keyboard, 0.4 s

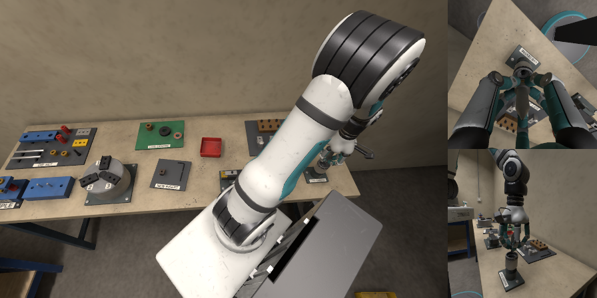R 420 690 434, 0 100 0, -98 0 18, 22, tips 0 -19 145, 18 -5 145, 11 16 145, -11 16 145, -19 -5 145. Camera 842, 0 82 57, 100 0 0

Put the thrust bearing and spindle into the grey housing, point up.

> f23 s2 x15 thumb 0 -2 1 index 2 -1 1 middle 2 1 1 ring -1 2 1 little -2 0 1
